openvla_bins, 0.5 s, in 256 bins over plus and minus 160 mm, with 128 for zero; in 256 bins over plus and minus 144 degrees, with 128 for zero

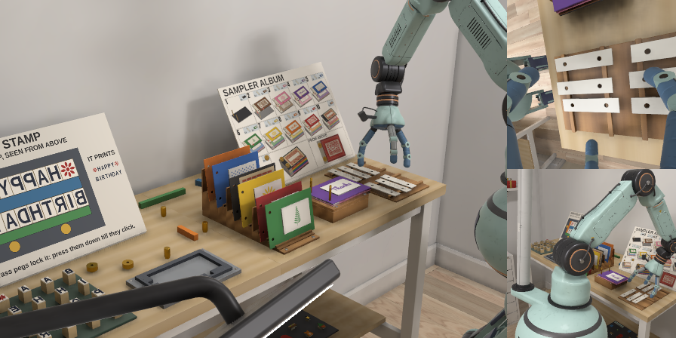R 363 -22 2054, -2 100 -8, -6 8 100, 130, tips 0 -73 147, 63 37 147, -63 37 147. Base. Camera 821, 1 -93 -38

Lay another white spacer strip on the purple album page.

159 132 138 145 123 124 235 128 128 128 128 128 128 128 128 128 128 128 128
